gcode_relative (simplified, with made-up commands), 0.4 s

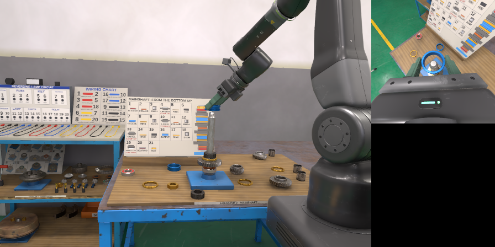R 533 207 314, 43 57 -70, 80 -60 0, 59. Base. Camera -460 409 403, 98 -10 -16, -10 -99 3

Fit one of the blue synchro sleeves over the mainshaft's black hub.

G91 G1 X-0.8 Y0.9 Z-36.7 A0.4 B-0.2 C0.0 S46.7
